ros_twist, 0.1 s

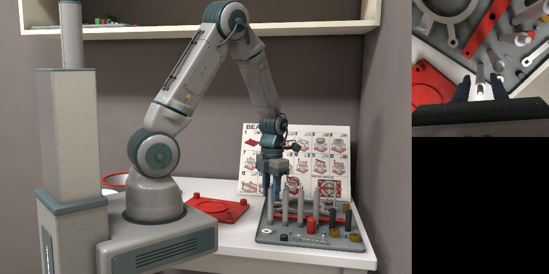R 460 -19 103, -1 0 -100, -14 -99 0, 38. Base. Camera -402 -861 495, 58 80 -17, 81 -59 0

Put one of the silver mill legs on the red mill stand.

twist: {linear: {x: -0.001, y: -0.001, z: -0.004}, angular: {x: 0.00, y: 0.00, z: 0.00}}
gripper: {position: 0.038}
cmd_vel: {linear: {x: 0.000, y: 0.000}, angular: {z: 0.00}}
